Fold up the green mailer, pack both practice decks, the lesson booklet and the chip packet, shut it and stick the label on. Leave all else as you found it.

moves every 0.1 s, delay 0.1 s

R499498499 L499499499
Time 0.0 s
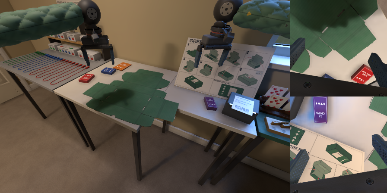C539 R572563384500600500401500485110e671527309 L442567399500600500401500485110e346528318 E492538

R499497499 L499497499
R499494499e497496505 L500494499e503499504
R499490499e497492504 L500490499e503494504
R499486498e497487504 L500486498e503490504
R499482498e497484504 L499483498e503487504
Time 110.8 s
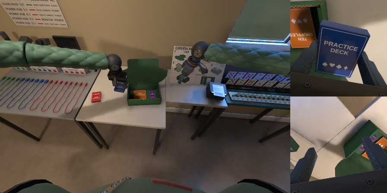C551 R559639401482598508441495419080e665563317 L464652397500599514400499508066e356553340 E500550

L564499510500484499500e558510538
L551517508500493499500e552519530
L535538507e541529521
L518554506e531537513
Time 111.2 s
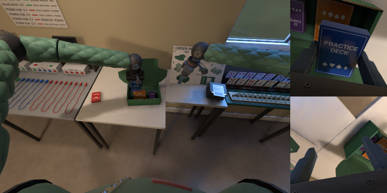C551 R558640400481598508441495419080e664563316 L484656401498599513400499493066e371556350 E500550

L505562503e523540507
L499553502e516534503
L498537500e512524502
L497522499
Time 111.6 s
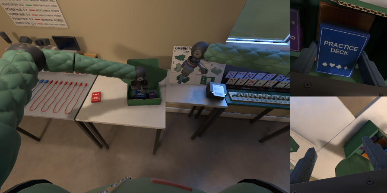C551 R558639400481598508441495419080e665563316 L488679402499599513400499493066e381570354 E500550

L498514498
L498506499
L499502499
hold
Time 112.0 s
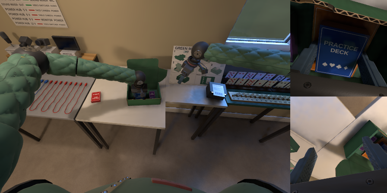C551 R558639400481598508441495419080e665563316 L488685402499599514400500493066e382574354 E500550

L499499499
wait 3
L499500499
hold
hold
L498500499500499500514
hold
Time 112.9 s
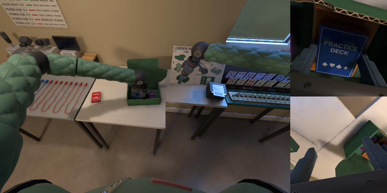C551 R558639400481598508441495419080e665563316 L488685403499599514400500493066e382574354 E500550

hold
R499498499 L500498499
L500497499
L499496499
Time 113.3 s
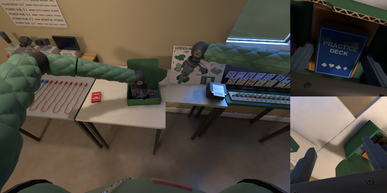C551 R558639400481598508441495419080e665563316 L488685402499599514400500492080e382574353 E500550

L499488498
L500464494
L499442491e491471500
L495431489e486462498
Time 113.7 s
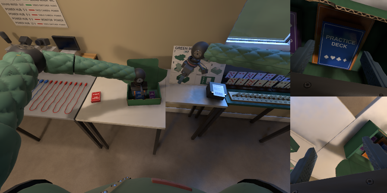C551 R558639400481598508441495419080e665563316 L488676401499599514400500492080e380571353 E500550

L486436489500499500517e482466494
L466452490500497501500e469476485
L447470491499496500500e458485476
L434488493499495500500e451494469
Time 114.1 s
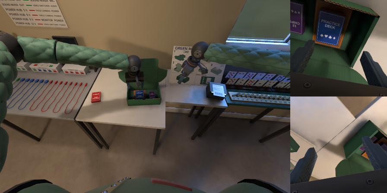C551 R558639400481598508441495419080e664563316 L478653397498599515401499490090e370556350 E500550

L431498495500495500500e455497468
L431504495500495501500e458501467
L432503495500495500500e460502465
L433503495500495500500e461503463
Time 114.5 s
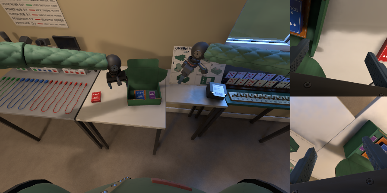C551 R559639400481598508442495419080e665563316 L451653395497599514401500483097e349554335 E500550

L432503495500495500500e465503463
L430504495499495501500e466501462
L432507496500495500500e471501464
L439519498500495500500
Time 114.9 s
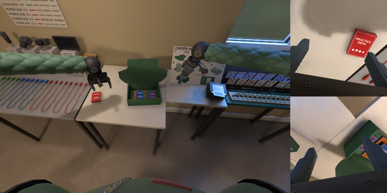C551 R559639401481598508441495419080e666563316 L419655394496599514403500475097e329553313 E500550

L450532501500496500500
L469549505
L485552507500499501500e511522514
L495534504e512512516
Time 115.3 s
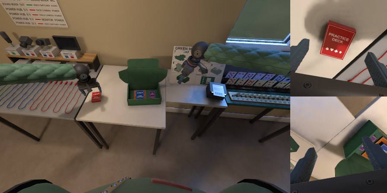C550 R559639401482598508441496419080e666563317 L405671396496599513404500472097e326558308 E500550

Le507505509
hold
L501497498
L500502502501502500500
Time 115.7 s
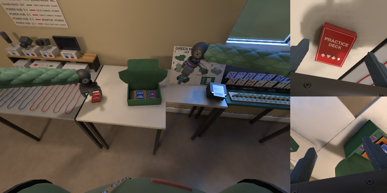C551 R559639400482598508441495419080e666564316 L404676396495599513404499471097e327562309 E500550

L500512512501507500500
L500521519500510499500
L501523515500507499500
L500519507e511510513
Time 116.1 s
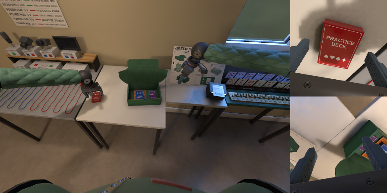C550 R559640401482598508441495419080e665564317 L404683402498599514402500481097e330564312 E500550

L500512500e509505511
L500505498501500500460e507506508
L500501498500500500460
L500500498500500500460
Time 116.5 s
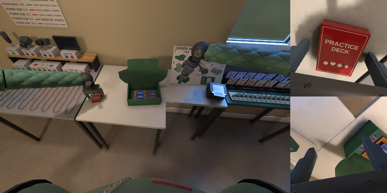C551 R559639401482598508441496419080e666563316 L404688402498599514402501481081e331566314 E500550

L500498500500500500460
L501498500500500500490
L501498500500500500490
L500498499500500500490
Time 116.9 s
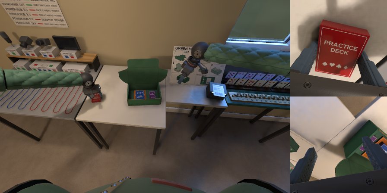C551 R559639401482598508441495419080e666563316 L404688402498599514402501481066e332566315 E500550

hold
hold
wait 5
L502498499
L502497499
